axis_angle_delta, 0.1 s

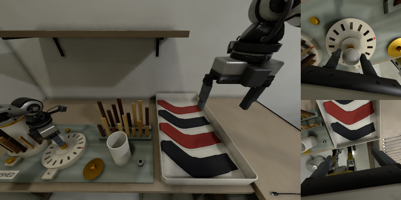R 353 -197 375, 0 0 -100, 0 -100 0, 110. L 400 449 110, 0 0 -100, -55 -83 0, 55. Base. Camera 128 2 547, 82 2 -58, 2 -100 0

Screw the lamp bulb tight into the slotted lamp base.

left position: 0.0 0.0 0.0; gripper: 4.2
base: 0.0 0.0 0.0
